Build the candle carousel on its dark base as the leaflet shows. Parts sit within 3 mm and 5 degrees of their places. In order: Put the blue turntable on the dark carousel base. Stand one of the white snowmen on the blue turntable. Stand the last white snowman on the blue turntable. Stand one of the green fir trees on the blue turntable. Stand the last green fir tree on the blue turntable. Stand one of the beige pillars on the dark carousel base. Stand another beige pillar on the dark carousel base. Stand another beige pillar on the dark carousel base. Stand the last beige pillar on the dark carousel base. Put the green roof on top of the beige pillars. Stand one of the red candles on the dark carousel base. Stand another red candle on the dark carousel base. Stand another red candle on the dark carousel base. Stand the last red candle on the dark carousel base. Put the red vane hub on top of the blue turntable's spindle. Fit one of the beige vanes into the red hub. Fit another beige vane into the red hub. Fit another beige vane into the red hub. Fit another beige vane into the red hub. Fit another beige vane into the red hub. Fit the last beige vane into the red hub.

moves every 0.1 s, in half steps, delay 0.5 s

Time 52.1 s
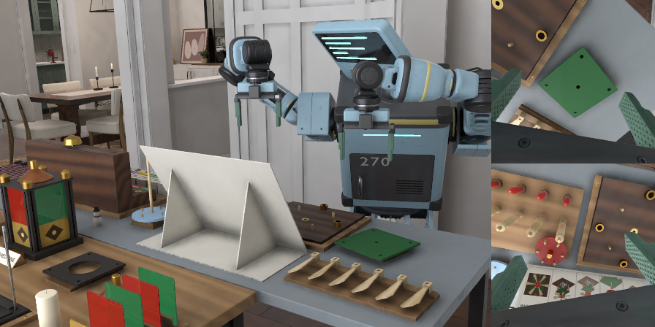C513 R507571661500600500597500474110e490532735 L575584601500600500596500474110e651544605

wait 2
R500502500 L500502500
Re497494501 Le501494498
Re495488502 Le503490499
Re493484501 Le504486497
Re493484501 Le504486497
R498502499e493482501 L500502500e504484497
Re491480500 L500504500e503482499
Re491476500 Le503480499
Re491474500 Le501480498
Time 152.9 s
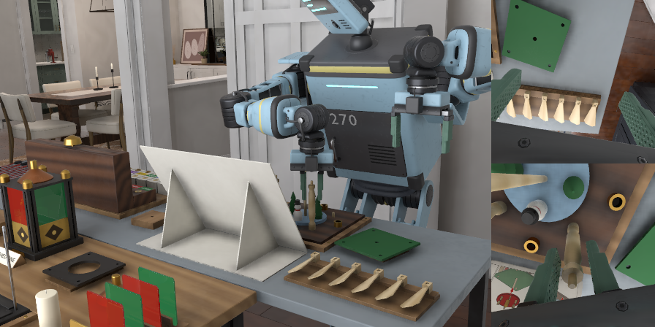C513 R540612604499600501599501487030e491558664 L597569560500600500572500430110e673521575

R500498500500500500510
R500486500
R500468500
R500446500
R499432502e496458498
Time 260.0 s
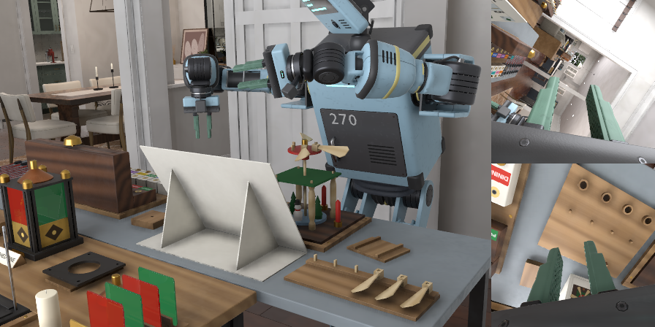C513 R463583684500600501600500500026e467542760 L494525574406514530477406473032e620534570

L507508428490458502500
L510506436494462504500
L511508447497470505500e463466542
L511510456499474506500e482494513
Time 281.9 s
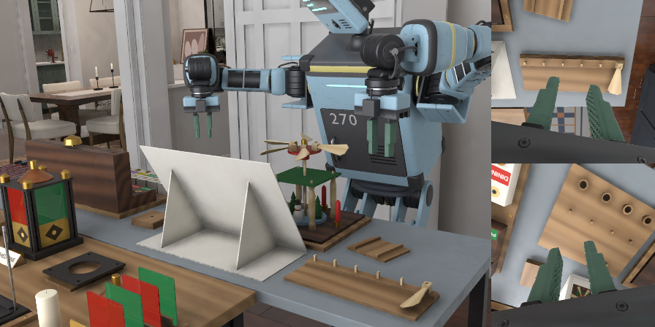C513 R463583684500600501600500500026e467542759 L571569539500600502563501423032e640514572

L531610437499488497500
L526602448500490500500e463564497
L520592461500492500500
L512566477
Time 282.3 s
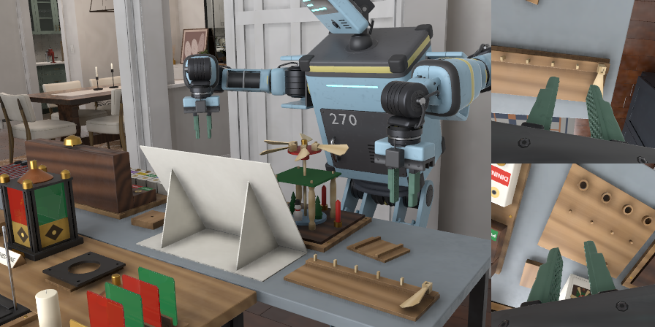C513 R463583684500600501600500500026e467542759 L579593524501600503570502429032e640526568

L504542493
L501518498
hold
hold
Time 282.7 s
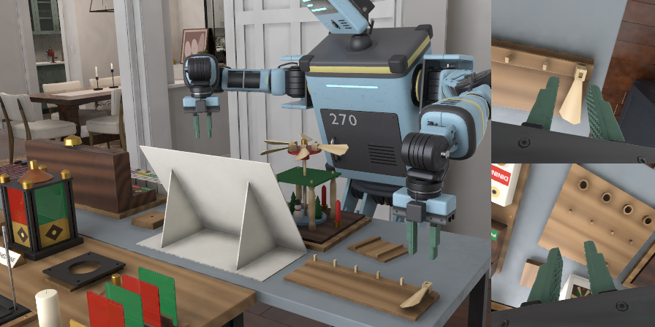C513 R463583684500600501600500500026e467542759 L586618510502600504576501435032e631544567

hold
hold
L499514502
L501530503
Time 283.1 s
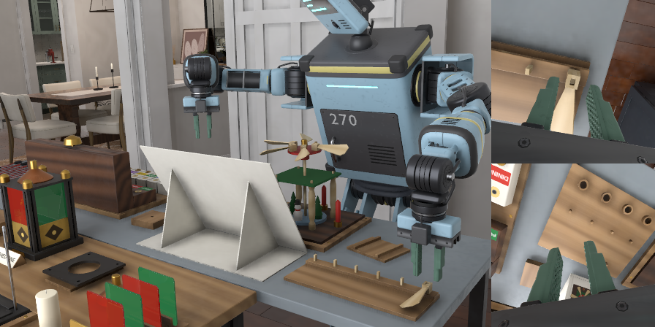C513 R463583684500600501600500500026e467542759 L587624509502600503577501436032e630548567

L501538503
L500532500
L500518500
L499506502
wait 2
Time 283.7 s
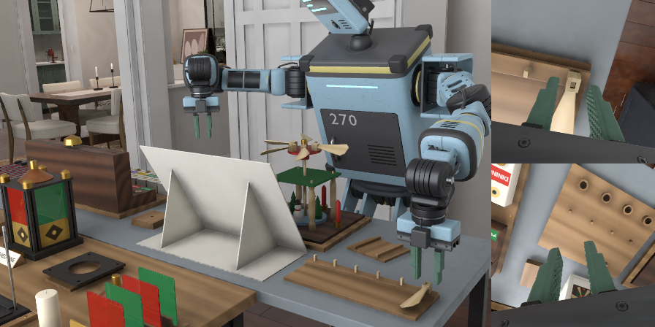C513 R463583684500600501600500500026e467542759 L587627509502600503577501436032e629550567

hold
L500500500500500500468
hold
hold
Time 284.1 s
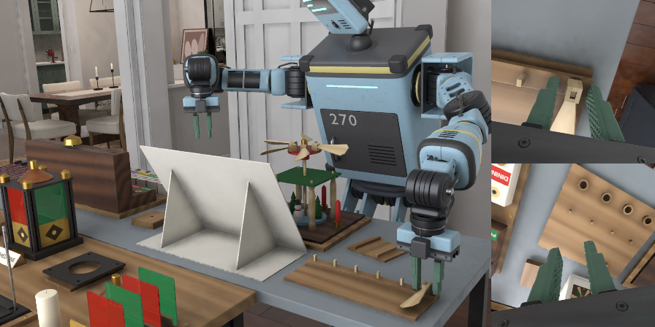C513 R463583684500600501600500500026e467542759 L587631510502600503577501436032e628553568

hold
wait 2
L500494500
L500480500
L499460497
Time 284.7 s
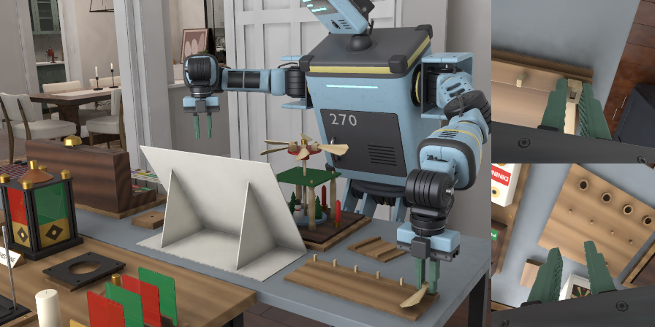C513 R463583684500600501600500500026e467542759 L587631510502600503577501436014e628553568

L499440497e511460496
L497428501500502500500e514448498
L495422506500508500500
L491424522500524500500
L486428542500548500500
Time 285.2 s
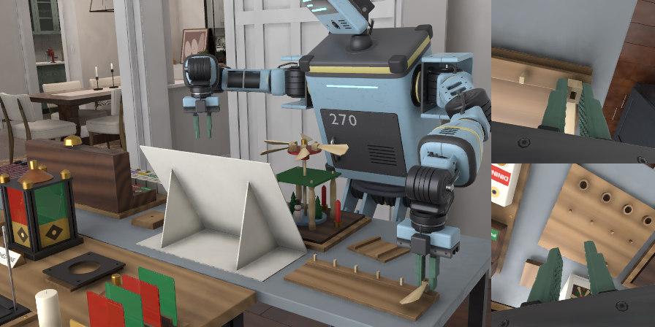C513 R463583684500600501600500500026e467542759 L587628510502600503577501436014e629552567

L479424561500568500500
L474418574500582500500
L471412581502588501500e538446510
L470408583502590501500e526446511
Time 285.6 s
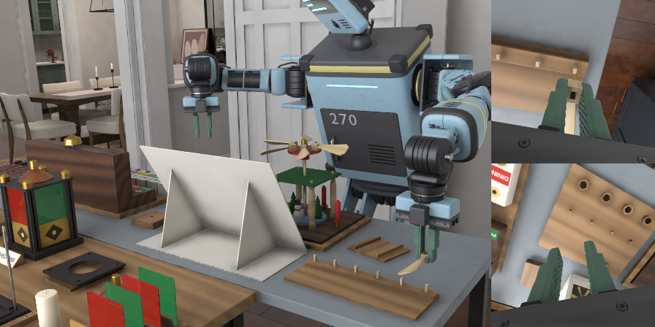C513 R463583684500600501600500500026e467542759 L585611512502600502571500429014e634539567

L470408583502592501500e521454512
L469408585502592501500e512456512
L469422590503592499500e504466511
L465432594502594501500e499468511
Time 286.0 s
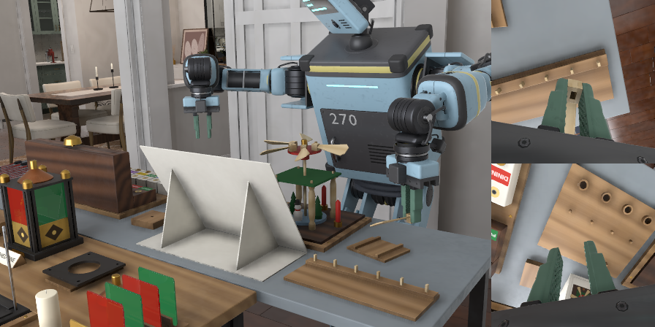C513 R463583684500600501600500500026e467542759 L580593527502600500520499402014e644528568

L463454602502594501500e489476508
L460474612502592501500e484484505
L459492618503592499500e471490504
L457496619502592501500e462490504
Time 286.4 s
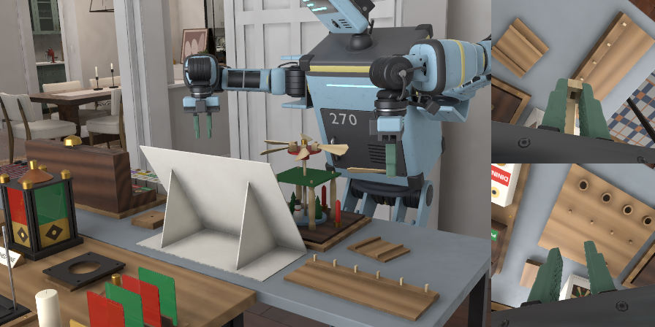C513 R463583684500600501600500500026e467542759 L575576543501600498460499408014e647520569

L456500621502592501500e451494505
L457500622503592499500e443492507
L458502620503590499500e433498509
L457498619502590501500e426496515
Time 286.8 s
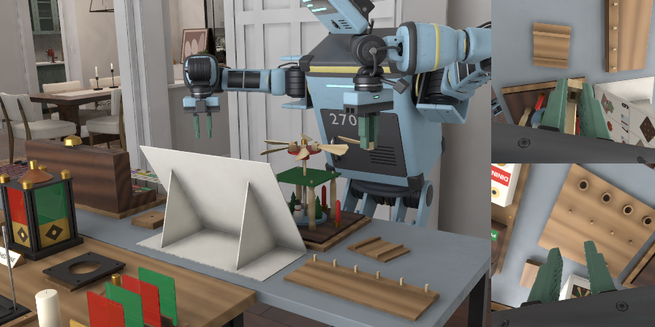C513 R463583684500600501600500500026e467542759 L567567567499600498410498456014e645515571

L459502618503590499500e421498519
L461502615503586499500e421498523
L465508601501576498500
L471516581500562500500
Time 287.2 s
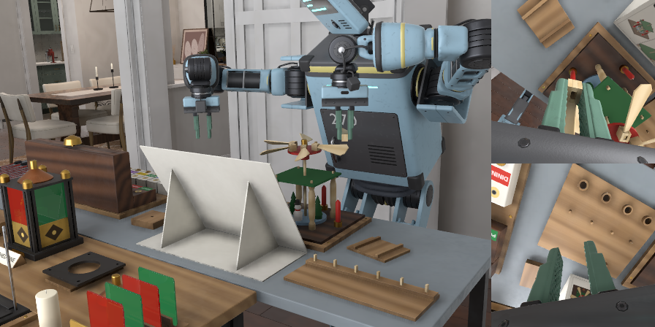C513 R463583684500600501600500500026e467542759 L558567593499600498403499525014e634513573

L480526553502542501500
L491528527502522501500
L497522510
L499510502
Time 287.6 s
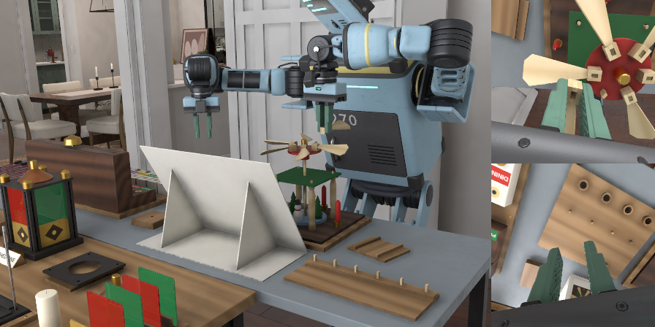C513 R463583684500600501600500500026e467542759 L549568621499600499444500583014e613512578

L500502500500500500500
hold
hold
hold
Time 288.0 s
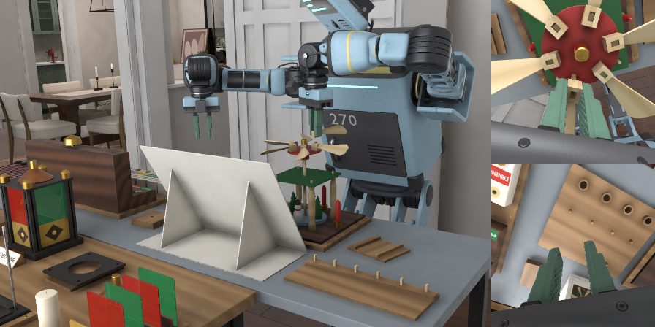C513 R463583684500600501600500500026e467542759 L546573628499600500462499593014e606516580

L499506497
L499510497500502500500
L501512498
L500510500e500500500
L500514500e497502501
L499518502e495504502
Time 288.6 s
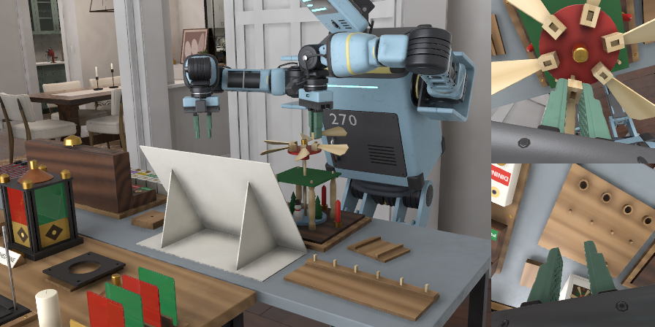C513 R463583684500600501600500500026e467542759 L546573628499600500462499593014e606516580

L501520503500498500500
L502516501
hold
L500502500
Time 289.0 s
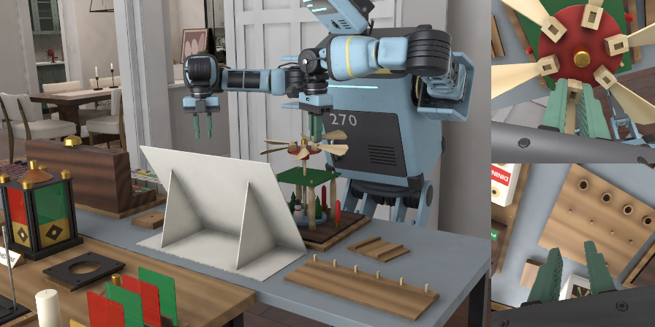C513 R463583684500600501600500500026e467542759 L546576628499600500463500593014e606517580

hold
hold
L500500500501500498510
hold
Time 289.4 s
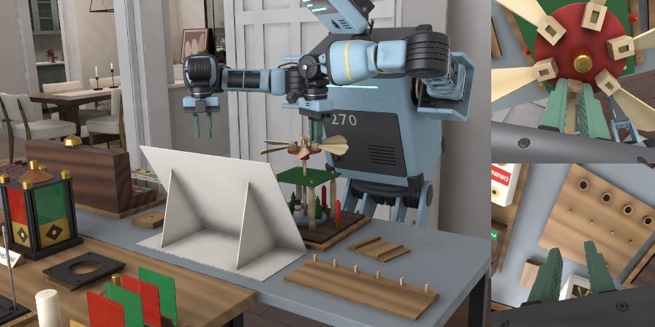C513 R463583684500600501600500500026e467542759 L546579628499600500462500593014e606518579

L500500500500500500500
hold
L500500500
hold
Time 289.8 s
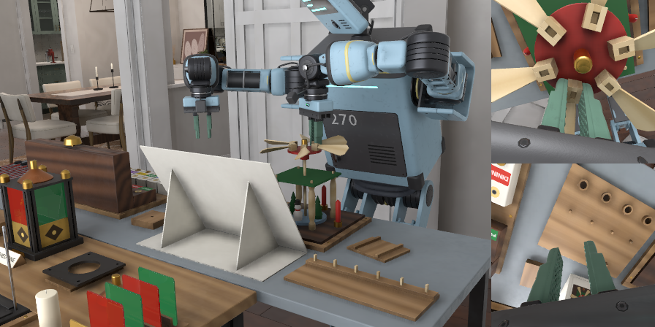C513 R463583684500600501600500500026e467542759 L546579628499600500462500593014e606518579

hold
L500490500
L500478500
L500460500
L500450500
L500456500
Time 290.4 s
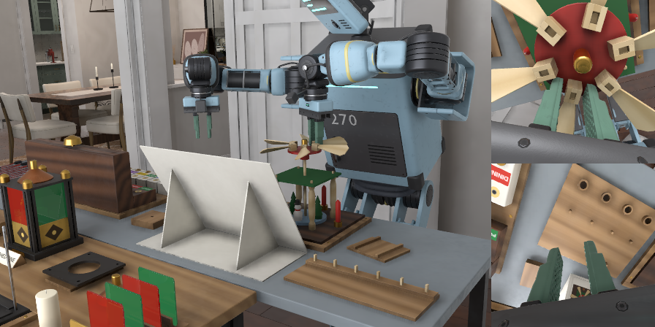C513 R463583684500600501600500500026e467542759 L546580628499600500462500593024e605518579

L500470500e504482506
Le502486505
L500496500
hold
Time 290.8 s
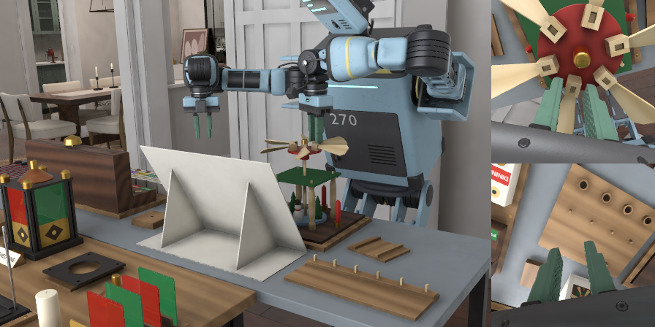C513 R463583684500600501600500500026e467542759 L546575628499600500462500593024e606516580

hold
R500500500500500500540 L505500494502492501540
R500500500500500500540 L512498486504484502540
R500500500500500500540 L523496471509470504540
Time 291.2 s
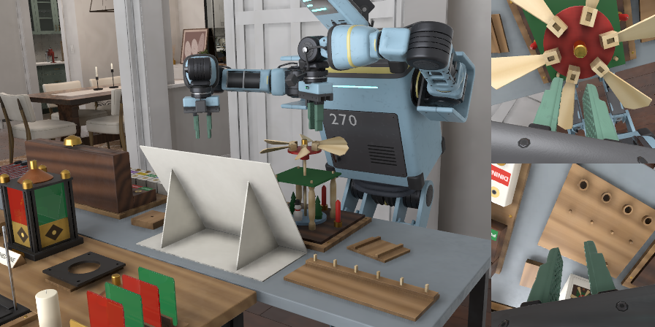C513 R463583684500600501600500500026e467542759 L546568628499600500462500593024e607512581

R500500500500500500540 L532494458513454506540
R501500498500500500540 L542492443517436506540e594510464
R500500500500500500534 L552492432522424504535e615512466
L557490426528418503500e626520471
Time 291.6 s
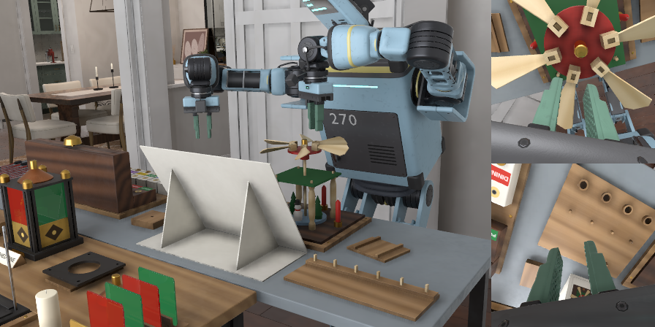C513 R463583684500600501600500500040e467542759 L547568627499600501459499591039e609513580

R502498501 L561488423531416500500e625524482
L559486422533416496500
L559490422533418492500
L558490424535422488500
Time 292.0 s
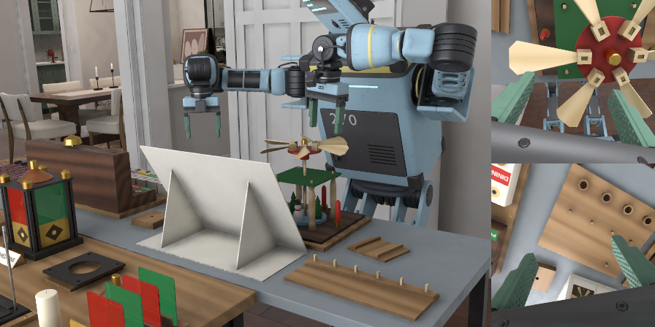C513 R463583684500600501600500500090e467542760 L553567619494599509432489573089e622514574

L555488429535428488500e583522512
L546490438532438489500
L536492451526452488500
L525496468518468491500
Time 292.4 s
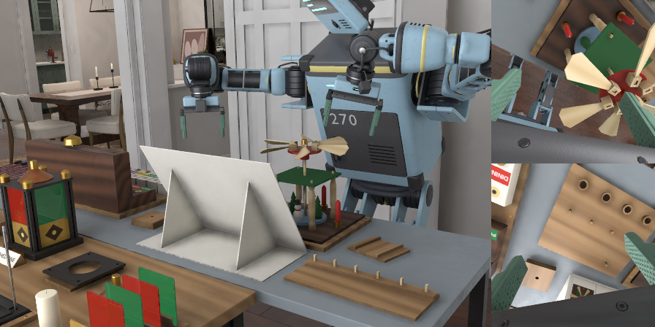C513 R463583684500600500600500500110e467542760 L567564600481595526403479507110e655522570

L514498480512482495500
L506500492505492498500
L501500498501498498500
hold
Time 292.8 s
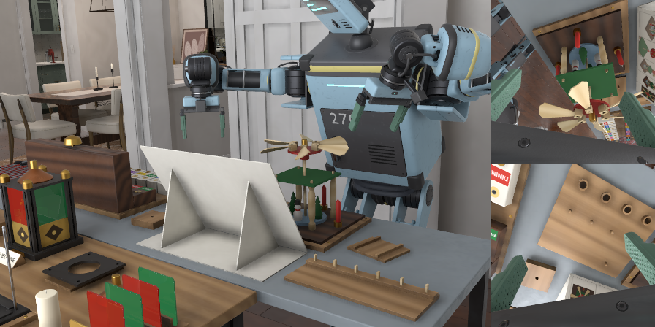C513 R463583684500600501600500500110e467542760 L578561586472588538412492454110e669526572

hold
hold
hold
hold
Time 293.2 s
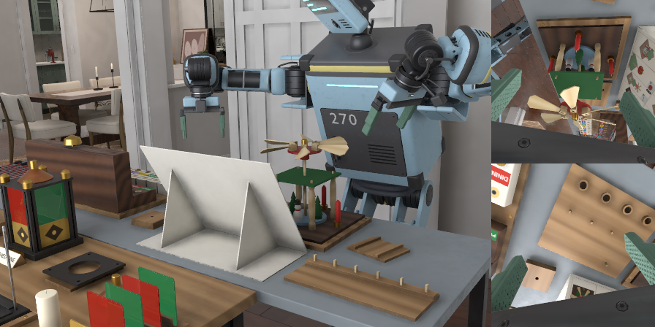C513 R463583684500600501600500500110e467542760 L581561582470586541418499443110e672527573

hold
hold
hold
hold
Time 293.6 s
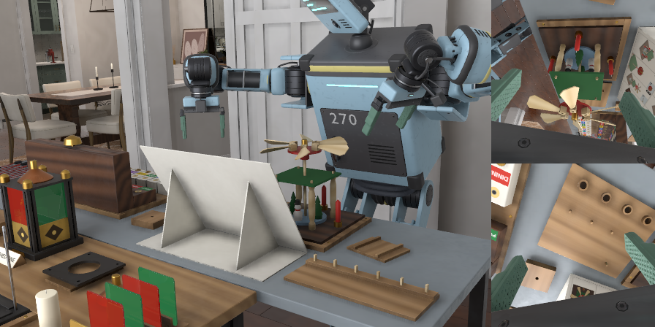C513 R463583684500600501600500500110e467542760 L581561582471586541418499443110e671527573

hold
hold
hold
hold
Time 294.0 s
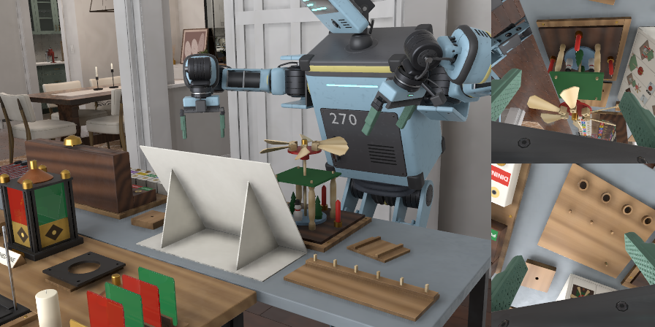C513 R463583684500600501600500500110e467542760 L581561582471586541418499443110e671527573

hold
hold
hold
hold
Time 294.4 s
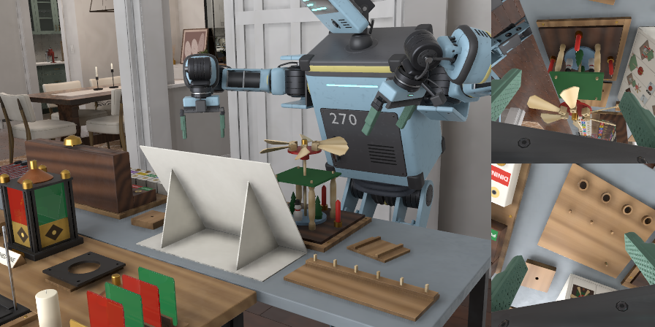C513 R463583684500600501600500500110e467542760 L581561582471586541418499443110e671527573

done
